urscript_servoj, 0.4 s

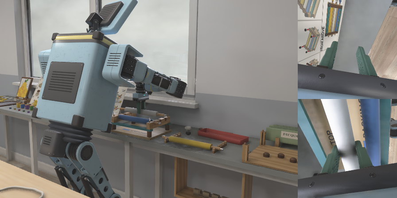R joints 86 26 -78 110 70 -98 -8, 410 -74 894, 0 -1 -100, -100 2 0, 33. L joints 121 63 -113 122 -93 76 -33, 400 299 932, 0 0 -100, -100 3 0, 40. Torso joints 457. Base. Camera -1097 -1169 1274, 81 56 -16, 57 -82 1
servoj([1.4984, 0.4512, -1.3684, 1.9202, 1.2164, -1.7105, -0.1397]) # right
rq_move(179) # right
servoj([2.1109, 1.1069, -1.9718, 2.1364, -1.6243, 1.3277, -0.5773]) # left
rq_move(162) # left
set_torso([0.457])
set_base([0.000, 0.000, 0.0000])

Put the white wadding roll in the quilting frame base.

servoj([1.4889, 0.4465, -1.3746, 1.9139, 1.2034, -1.6994, -0.1412]) # right
rq_move(253) # right
set_base([0.000, 0.000, 0.0001])
